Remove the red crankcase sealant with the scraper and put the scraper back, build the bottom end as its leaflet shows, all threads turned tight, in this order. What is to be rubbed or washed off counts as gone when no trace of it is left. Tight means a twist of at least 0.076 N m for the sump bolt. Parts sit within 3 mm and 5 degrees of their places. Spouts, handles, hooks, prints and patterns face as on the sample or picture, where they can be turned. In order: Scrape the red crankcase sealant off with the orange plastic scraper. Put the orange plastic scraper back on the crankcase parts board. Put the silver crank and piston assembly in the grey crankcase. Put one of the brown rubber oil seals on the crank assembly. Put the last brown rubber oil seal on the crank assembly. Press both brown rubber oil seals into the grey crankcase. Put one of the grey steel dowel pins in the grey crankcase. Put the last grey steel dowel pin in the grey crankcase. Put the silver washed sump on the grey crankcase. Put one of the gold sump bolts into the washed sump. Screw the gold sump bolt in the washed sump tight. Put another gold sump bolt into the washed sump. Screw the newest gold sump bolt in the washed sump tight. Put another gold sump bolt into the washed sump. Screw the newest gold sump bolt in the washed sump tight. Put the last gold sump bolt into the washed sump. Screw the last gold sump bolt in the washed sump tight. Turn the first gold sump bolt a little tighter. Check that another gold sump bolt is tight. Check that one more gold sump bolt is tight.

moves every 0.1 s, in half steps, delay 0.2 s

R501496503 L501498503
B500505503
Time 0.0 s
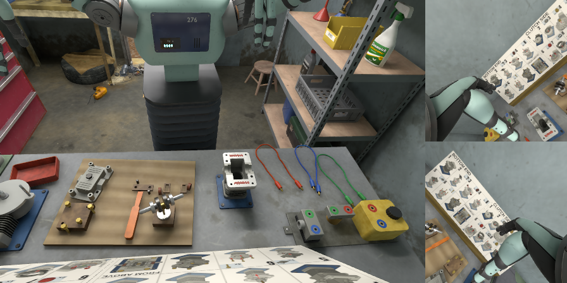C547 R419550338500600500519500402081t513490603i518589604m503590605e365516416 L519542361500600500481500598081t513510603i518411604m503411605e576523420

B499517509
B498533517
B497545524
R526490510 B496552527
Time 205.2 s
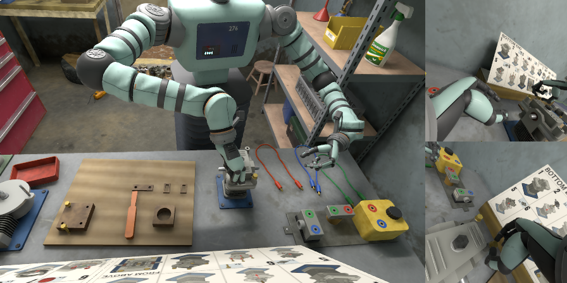C547 R519631340498600501572502430007t515526590i515554591m506537559e431574372 L576632359404526490490500600012t513478604i513444605m505463562e619623460

R501494498499394497500
R502496501502398497500t500505500i500495500
R503498504501406498500
R503496504499446497500i500495500
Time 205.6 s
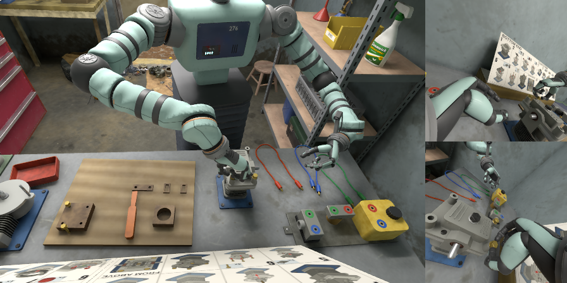C547 R519631339499600500600501493008t515525590i515554592m506537562e433581372 L576632359404526490490500600012t513478604i513444605m505463562e619623460

R501496503500514500500i500500499
R496496503499568502500t500500498i501497498
R496496503500596500500t500504496i501494496m500500498
R498498503501604498500t501507495i502490495m500500497
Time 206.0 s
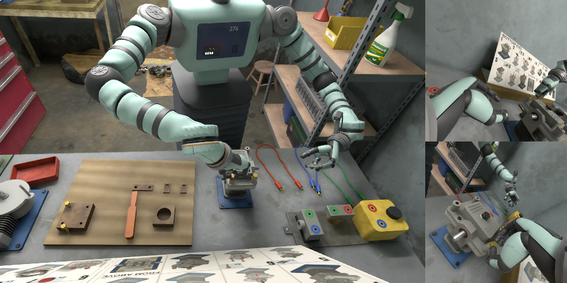C547 R520631339499600500600501501003t514528591i515551592m506537562e433580372 L576632359404526491490500600012t513478604i513444605m505463562e619623460

R498498503498602499500
R498498503498602499500t501508497i502490495m500500497
R497498505500608500500
R497496505500614500500m500500497
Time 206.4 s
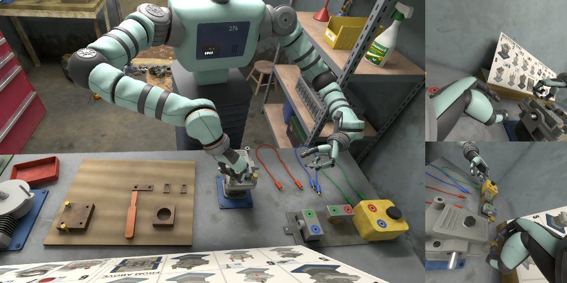C547 R519631339500600501572501430002t515529589i516549591m506537559e431572372 L576632359404526490490500600012t513478604i513444605m505463562e619624460

R500498504499616502500e588476485
R500498504499616502500t500506498i501492496
R500496504496604503500t500502499i500497499m500500501
R501496503498586503500t500499500i500501500
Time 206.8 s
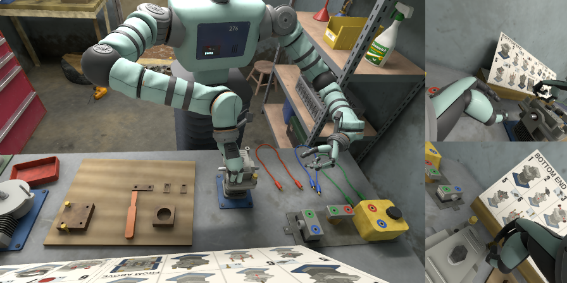C547 R519631340501600501493501400002t515529589i515550592m506537556e448567369 L576632359404526490490500600012t513478604i513444605m505463562e619623460

R499496502499554502500
Rt500498500i500502500
Rt501497500i500503500
R496498503
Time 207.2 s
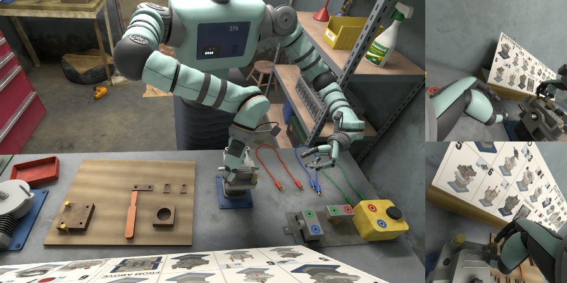C547 R519631340501600500453500412004t514528589i515551592m506537557e459563370 L576632359404526490490500600012t513478604i513444605m505463562e619623460

Ri500503500m500500502
Rt500499501m500500503
R499498502500484500500m500500504
R497498501500452500500
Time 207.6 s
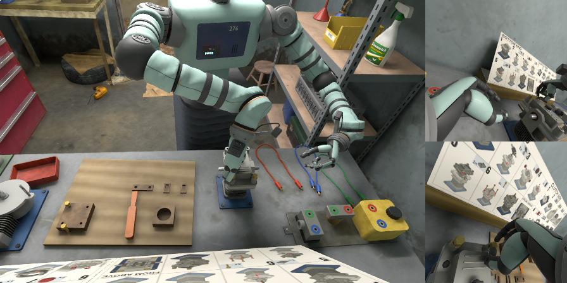C547 R519631340500600500453500412007t515525589i515554592m506537558e459563370 L576632359404526490490500600012t513478604i513444605m505463562e619623460

R496498500500420500500
R496498500501398498500m500500501
R497496501501388498500
R498496499500384500500e417522513
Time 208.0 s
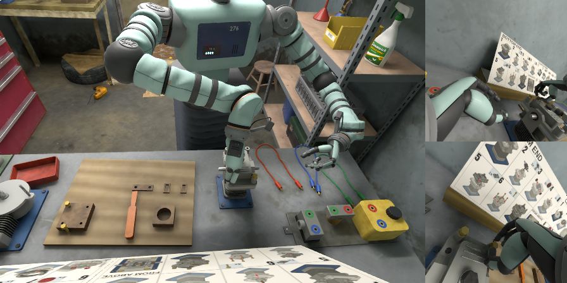C547 R519631340500600501505501400008t515525590i515555592m506537561e445569369 L576632359404526490490500600012t513478604i513444605m505463562e619623460

R500498500500386500500
R502496501499390497500
R501496498500396496500
R501496498501398498500e502546501
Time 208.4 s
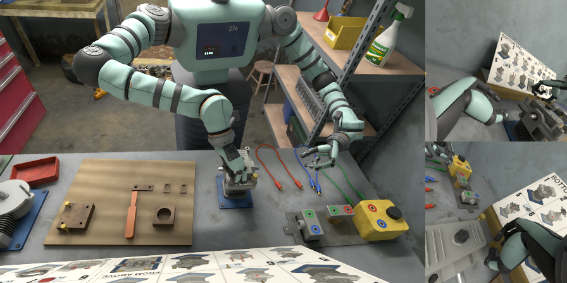C547 R519631340498600500579501439008t515525590i515555592m506537562e431573372 L576632359404526490490500600012t513478604i513444605m505463562e619624460

R502496501501400498500t500501500i500498499
R501496503502404497500t500505500i500495500
R501496503501416498500i500495500
R503496504498472499500i500495500
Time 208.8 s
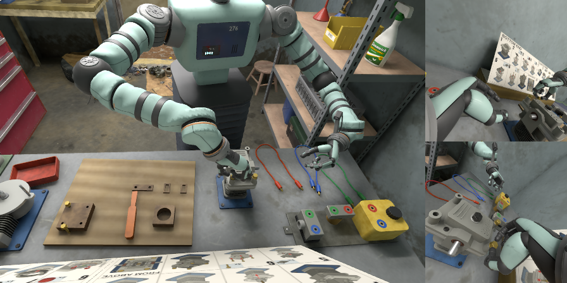C547 R520631339499600500600501500007t515525590i515554592m506537562e434582372 L576632359404526490490500600012t513478604i513444605m505463562e619623460

R501496503498540499500i500500499
R496498503500582500500t500500499i501498499
R495498504500600500500t500504497i501494497m500500498
R496498503500604500500t501507495i502490495m500500497
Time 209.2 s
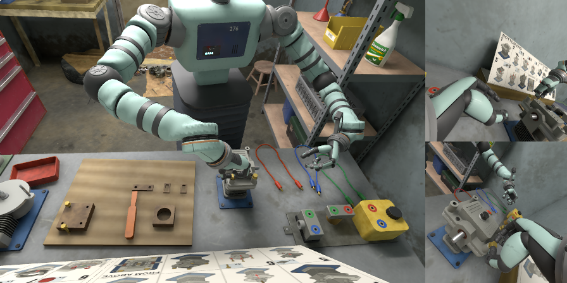C547 R520631339499600500600501503003t515528591i515550592m506537562e432580372 L576632359404526491490500600012t513478604i513444605m505463562e619624460

R498496503500602500500t501507496
R497496505500604500500t501508497i502490495m500500497
R497496505498610499500m500500497
R500496504497616501500i501490495
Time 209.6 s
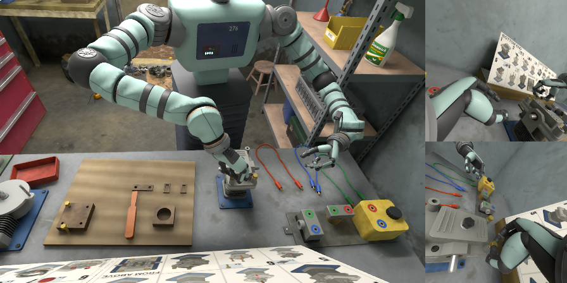C547 R519631339500600501566501425002t515529589i516549592m506537559e432572372 L576632359404526491490500600012t513478604i513444605m505463562e619624460

R500498504499618502500m500500497
R500498504499612502500t501505498i501494497m500500499
R500496504499598502500t500501499i501499499m500500501
R501496503499562502500t500499500i501501500
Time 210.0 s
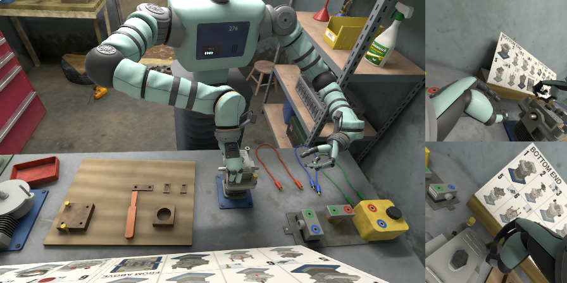C547 R519631340501600501485501401002t515529590i515549592m506537555e449568369 L576632359404526490490500600012t513478604i513444605m505463562e619624460

R499496502499494502500t500498500i500502500
R497498501501434503500t501498500i500503500
R496498500502400501500t500497500i500503500
R496498500500386500500t500498500e408528508
